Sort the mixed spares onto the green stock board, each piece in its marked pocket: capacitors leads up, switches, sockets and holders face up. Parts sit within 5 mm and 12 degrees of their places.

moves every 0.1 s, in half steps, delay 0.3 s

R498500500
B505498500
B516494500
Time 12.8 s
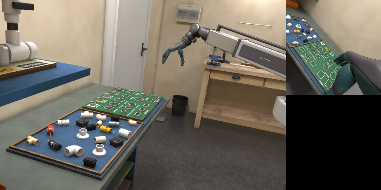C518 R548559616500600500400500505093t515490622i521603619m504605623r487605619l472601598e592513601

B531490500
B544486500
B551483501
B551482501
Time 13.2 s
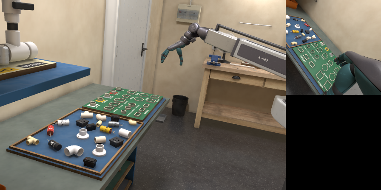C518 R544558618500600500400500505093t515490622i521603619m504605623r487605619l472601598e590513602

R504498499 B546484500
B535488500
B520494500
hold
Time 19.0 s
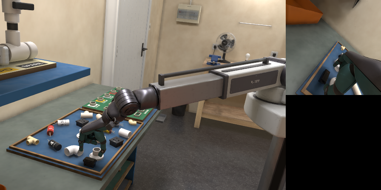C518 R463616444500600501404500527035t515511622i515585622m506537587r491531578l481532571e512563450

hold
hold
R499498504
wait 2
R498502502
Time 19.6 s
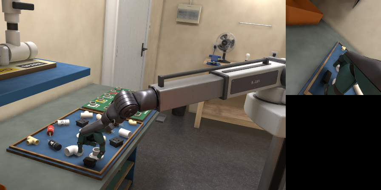C518 R462617442500600500404500528035t515511622i515585622m506537587r491531578l481532571e512563450

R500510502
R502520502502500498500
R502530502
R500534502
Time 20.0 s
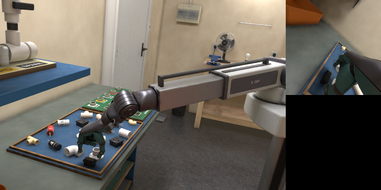C518 R462617443500600500404500528035t515511622i515585622m506537587r491531578l481532571e512563450

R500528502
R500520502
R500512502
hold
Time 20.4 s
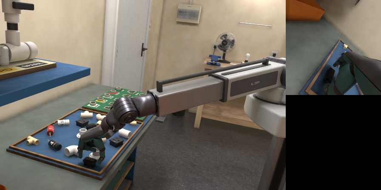C518 R463624443501600501404500528035t515511622i515585622m506537587r491531578l481532571e512568449

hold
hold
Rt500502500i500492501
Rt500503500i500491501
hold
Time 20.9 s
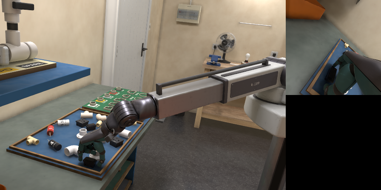C518 R463626443501600501404500528035t515511622i515585622m506537587r491531578l481532571e512570449

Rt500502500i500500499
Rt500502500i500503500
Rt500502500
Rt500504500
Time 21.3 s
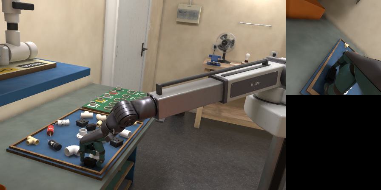C518 R463626443501600501404500528029t515513622i515577623m506537587r491531578l481532571e512570449

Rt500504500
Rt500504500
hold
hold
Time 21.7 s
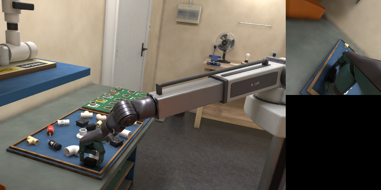C518 R463626443501600501404500528027t515516622i515580623m506537587r491531578l481532571e512570449

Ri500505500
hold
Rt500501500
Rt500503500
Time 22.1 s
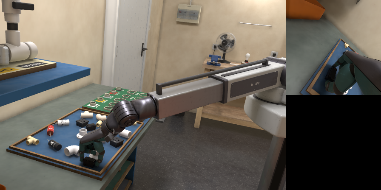C518 R463626443501600501404500528024t515519622i515580623m506537587r491531578l481532571e512570449

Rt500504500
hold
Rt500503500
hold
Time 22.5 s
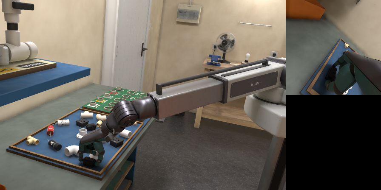C518 R463626443501600501404500528025t515521622i515584623m506537587r491531578l481532571e512570449

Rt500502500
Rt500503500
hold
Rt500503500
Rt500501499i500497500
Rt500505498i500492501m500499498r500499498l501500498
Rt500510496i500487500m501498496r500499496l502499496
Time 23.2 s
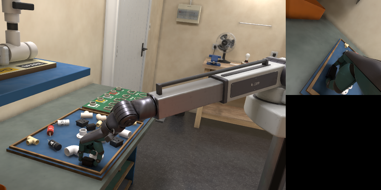C518 R463626443501600501404500528020t516526622i515585623m506537587r491531578l481532571e512570449

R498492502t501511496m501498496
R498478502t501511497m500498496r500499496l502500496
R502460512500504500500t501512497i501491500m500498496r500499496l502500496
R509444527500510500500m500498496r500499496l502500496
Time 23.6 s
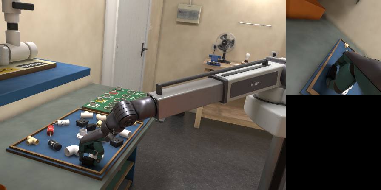C518 R463626443501600501404500528017t515526622i515581623m506535584r491531575l482532568e512570449

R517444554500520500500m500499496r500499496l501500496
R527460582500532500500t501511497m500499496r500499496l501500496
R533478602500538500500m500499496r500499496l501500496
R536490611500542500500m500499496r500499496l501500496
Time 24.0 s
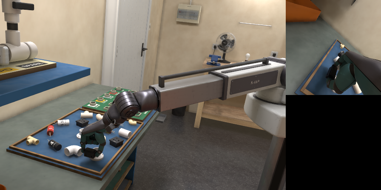C518 R464617446500600501405500533016t515526621i515581623m507533579r491530572l483531563e513564451

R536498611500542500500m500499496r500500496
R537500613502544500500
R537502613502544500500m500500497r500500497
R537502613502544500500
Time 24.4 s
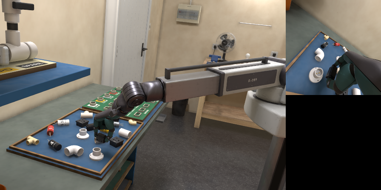C518 R471612467500600500418500557015t515526621i515581623m507532574r492528567l483531558e518559462

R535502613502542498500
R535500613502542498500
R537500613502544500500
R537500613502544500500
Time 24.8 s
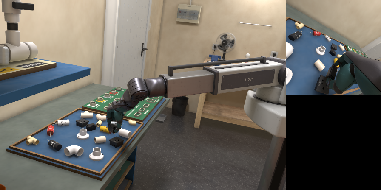C518 R479613490500600500439500579015t515526621i515581623m507532571r492528565l483531556e522559476

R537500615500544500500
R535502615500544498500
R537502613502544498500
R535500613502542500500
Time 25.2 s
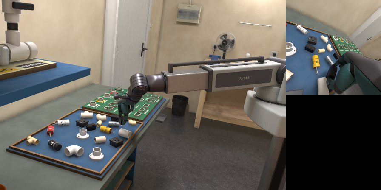C518 R486612513500600500466500594015t515526621i515581623m507532571r492528565l483531556e523559491

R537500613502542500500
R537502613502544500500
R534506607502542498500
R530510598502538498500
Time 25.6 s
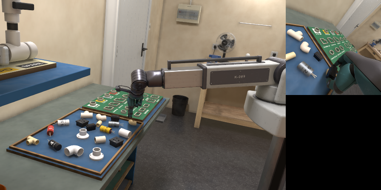C518 R494612536500600500496500600015t515526621i515581623m507532571r492528565l483531556e523559508

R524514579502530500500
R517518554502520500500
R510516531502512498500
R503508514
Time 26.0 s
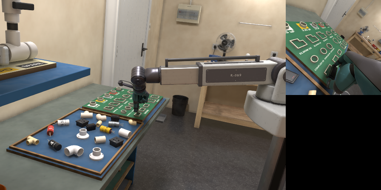C518 R500613555500600500521500598015t515526621i515581623m507532571r492528565l483531556e522559526

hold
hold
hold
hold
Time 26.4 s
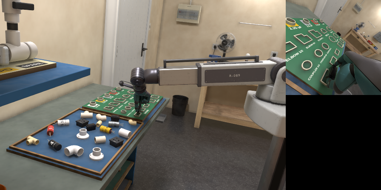C518 R503616562501600501531499595015t515526621i515581623m507532571r492528565l483531556e522562532

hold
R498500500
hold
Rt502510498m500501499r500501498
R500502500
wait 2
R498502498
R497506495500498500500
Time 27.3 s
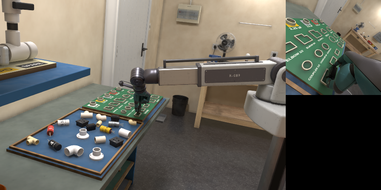C518 R503616562501600501531499595016t516526622i515581623m507532570r492529565l483531556e522562532

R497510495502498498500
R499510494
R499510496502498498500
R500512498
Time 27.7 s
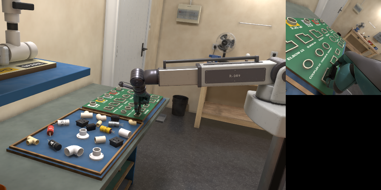C518 R503617561501600501530499595016t516526622i515581623m507533570r492529564l483531556e521563531

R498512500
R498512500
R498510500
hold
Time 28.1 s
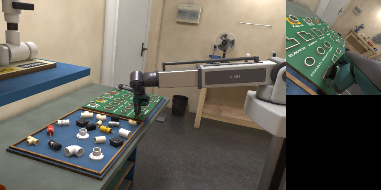C518 R503619560502600502529497596016t516526622i515581623m507533570r492529564l483531556e521565530

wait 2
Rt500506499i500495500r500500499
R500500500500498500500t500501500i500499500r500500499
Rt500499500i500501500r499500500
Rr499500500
